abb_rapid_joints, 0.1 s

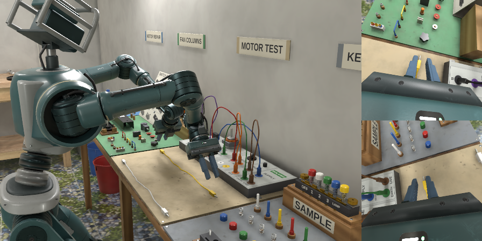R joints 103 15 -128 88 89 -95 -20, 481 -217 73, 1 -68 -74, -100 2 -3, 22. L joints 103 19 -127 91 87 -97 -20, 473 231 73, -1 67 -74, 100 3 2, 22. Torso joints 361. Base. Camera -62 -1224 572, 38 89 -26, 92 -40 -1
T_ROB_R: MoveAbsJ [103.4,15.1,-128.5,88.0,88.6,-95.5,-19.9], vmax, fine, tool0;
T_ROB_R: g_MoveTo 21.8;
T_ROB_L: MoveAbsJ [102.5,18.7,-126.7,90.6,86.6,-97.2,-19.9], vmax, fine, tool0;
T_ROB_L: g_MoveTo 21.8;
Set_torso [361.2];
Set_base [0.0,0.0,0.0];

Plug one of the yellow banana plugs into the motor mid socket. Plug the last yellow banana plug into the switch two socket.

T_ROB_R: MoveAbsJ [102.1,13.5,-129.4,86.7,88.0,-96.2,-21.9], vmax, fine, tool0;
T_ROB_L: MoveAbsJ [101.3,16.9,-127.8,89.3,85.8,-98.0,-20.3], vmax, fine, tool0;
Set_base [-0.1,0.0,0.0];
